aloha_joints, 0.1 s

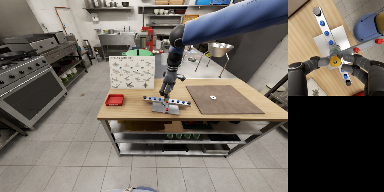R joints 126 27 -120 115 -66 24 24, 682 -96 981, -1 0 -100, -86 50 1, 33, tips 0 -28 159, 15 27 160, -15 26 160. Torso joints 585. Base. Camera 140 6 1410, 75 9 -65, 12 -99 0
[2.204, 0.476, -2.101, 2.004, -1.145, 0.418, 0.426, 0.21, 0.000, -0.028, 0.159, 0.015, 0.027, 0.160, -0.015, 0.026, 0.160, 0.585, 0.000, 0.000, 0.000]

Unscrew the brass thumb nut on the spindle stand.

[2.181, 0.484, -2.069, 1.998, -1.179, 0.409, 0.830, 0.21, 0.000, -0.028, 0.158, 0.015, 0.027, 0.160, -0.015, 0.027, 0.160, 0.585, 0.000, 0.000, 0.000]
